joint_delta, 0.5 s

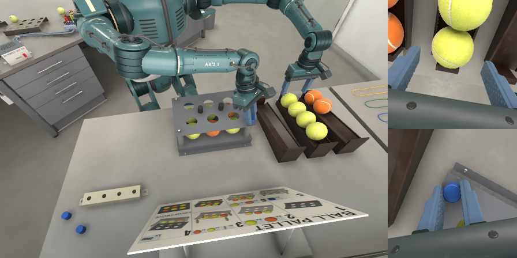R joints 93 -1 -104 71 82 -69 62, 538 79 130, 29 6 -95, 22 -97 0, 21. L joints 86 54 -96 81 90 -80 0, 521 349 102, 0 -1 -100, -45 -89 1, 79. Torso joints 400. Base. Camera 791 -307 626, -53 31 -79, 57 82 -6

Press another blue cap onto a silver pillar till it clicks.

R501502501501500499499513 L499500500499500501500500 B500500500
